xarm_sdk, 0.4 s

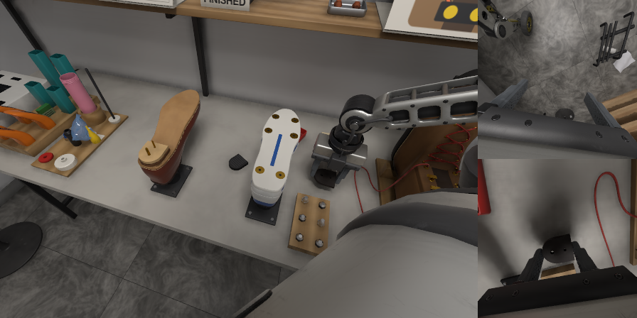R 273 -422 822, 0 0 -100, -81 -59 0, 56. L 199 538 918, 0 0 -100, 0 100 0, 110. Base. Head -32 50. Camera 105 -40 1305, 54 -33 -77, -52 -85 0
right.set_servo_cartesian([272.7, -421.8, 822.4, -179.8, 0.1, -53.8])
right.set_gripper_position(429)
left.set_servo_cartesian([199.1, 538.1, 917.7, 180.0, 0.0, -180.0])
left.set_gripper_position(850)
base.move(0.0, 0.0, 0.0)
head.move(-31.5, 50.4)

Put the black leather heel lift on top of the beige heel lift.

right.set_servo_cartesian([272.2, -420.9, 828.0, -179.8, 0.2, -52.8])
right.set_gripper_position(353)
left.set_servo_cartesian([199.2, 538.0, 917.7, 180.0, 0.0, -180.0])
base.move(-0.3, 0.0, 0.0)
